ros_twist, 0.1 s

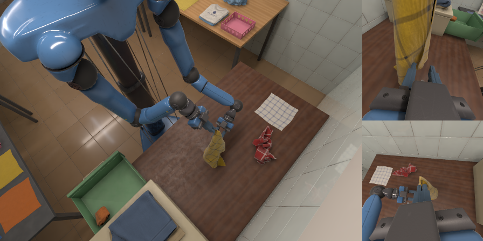R 505 52 422, 66 24 -71, 34 -94 0, 2. L 503 123 156, 12 -86 -50, -99 -14 0, 34. Base. Camera 686 -232 1232, -35 24 -90, 70 71 -8

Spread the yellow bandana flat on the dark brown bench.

right_twist: {linear: {x: 0.000, y: 0.000, z: 0.000}, angular: {x: 0.00, y: 0.00, z: 0.00}}
right_gripper: {position: 0.005}
left_twist: {linear: {x: 0.006, y: -0.054, z: -0.034}, angular: {x: 0.00, y: 0.00, z: 0.00}}
left_gripper: {position: 0.033}
cmd_vel: {linear: {x: 0.000, y: 0.000}, angular: {z: 0.00}}
